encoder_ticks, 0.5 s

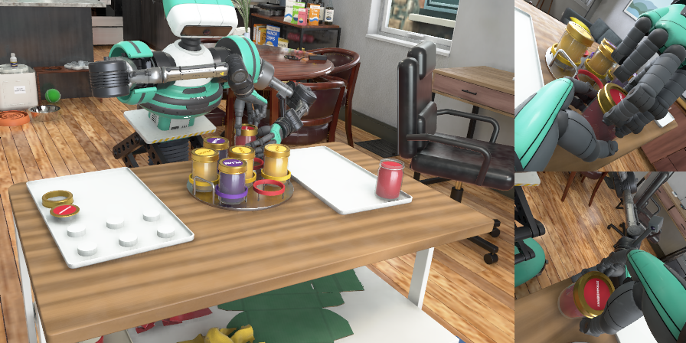R joints 119 40 -90 108 128 -68 -50, 421 -1 102, 0 1 -100, -42 91 1, 79, tips 15 0 124, 24 93 126, 6 93 125, -10 40 66, -21 39 60. L joints 37 60 -41 129 108 -24 28, 421 1 52, -33 -91 -25, -94 34 -2, 59, tips 15 -10 124, 21 -84 126, 4 -84 125, -12 -84 122, -27 -80 109. Torso joints 120. Base. Camera 1612 -965 580, -70 60 -37, 63 77 6
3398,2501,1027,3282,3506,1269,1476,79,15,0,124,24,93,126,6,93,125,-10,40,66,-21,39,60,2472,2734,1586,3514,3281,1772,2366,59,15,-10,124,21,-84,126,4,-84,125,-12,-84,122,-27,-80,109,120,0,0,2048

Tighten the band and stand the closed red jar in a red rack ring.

3344,2248,1078,3025,3555,831,894,77,15,2,124,24,92,126,6,92,125,-10,40,66,-21,39,60,2467,2733,1586,3512,3286,1771,2362,45,16,-51,114,21,-60,122,5,-70,122,-12,-78,121,-27,-79,109,119,0,0,2048
